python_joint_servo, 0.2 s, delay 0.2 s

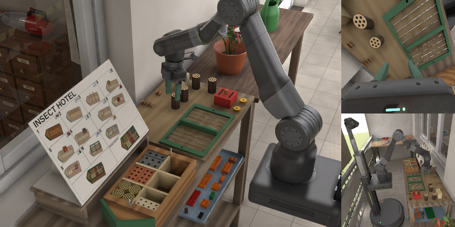R joints 11 42 77 6 61 -72, 578 -147 972, 0 9 -100, -85 52 4, 54. Torso joints 492. Base. Camera -94 1282 1995, 35 -74 -58, -90 -43 0
arm.servo_j([0.190, 0.741, 1.351, 0.096, 1.064, -1.255])
arm.gripper.move(0.054)
torso.move(0.492)
base.move(0.000, 0.000, 0.000)

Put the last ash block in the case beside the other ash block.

arm.servo_j([0.325, 0.849, 1.149, 0.047, 1.155, -1.561])
